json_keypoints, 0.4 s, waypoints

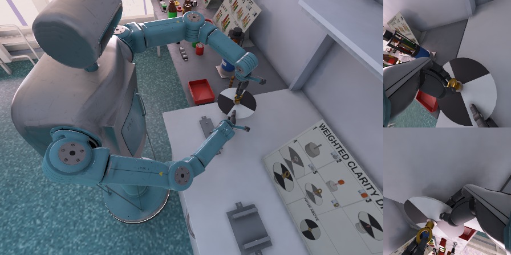R 555 200 51, 30 95 1, 0 1 -100, 0, tips 15 36 123, 21 49 124, 4 50 124. L 571 270 116, -7 -23 -97, -27 -93 24, 15, tips 15 -32 125, 21 -62 125, 4 -61 125. Base. Camera 346 -426 825, 1 56 -83, 100 7 5
{"right": {"points": [519.7, 85.5, 49.8, 555.5, 199.9, 60.7, 555.5, 200.1, 40.7], "thumb": [15.3, 35.9, 122.9], "index": [21.3, 49.0, 124.3], "middle": [4.3, 50.3, 124.0]}, "left": {"points": [579.1, 298.2, 232.3, 566.4, 254.1, 120.1, 575.6, 286.4, 111.7], "thumb": [15.2, -31.8, 124.8], "index": [21.1, -61.9, 125.3], "middle": [4.0, -61.2, 125.2]}, "base": [0.0, 0.0, 0.000]}

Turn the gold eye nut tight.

{"right": {"points": [520.5, 85.3, 49.9, 556.3, 199.7, 60.7, 556.2, 199.9, 40.7], "thumb": [19.5, 66.9, 107.9], "index": [18.3, 24.4, 109.5], "middle": [4.8, 42.0, 119.6]}, "left": {"points": [601.5, 279.1, 232.1, 557.9, 265.0, 120.0, 588.5, 275.2, 111.7], "thumb": [15.2, -32.8, 123.8], "index": [20.7, -60.9, 125.0], "middle": [4.0, -61.8, 125.5]}, "base": [-0.1, 0.0, 0.000]}
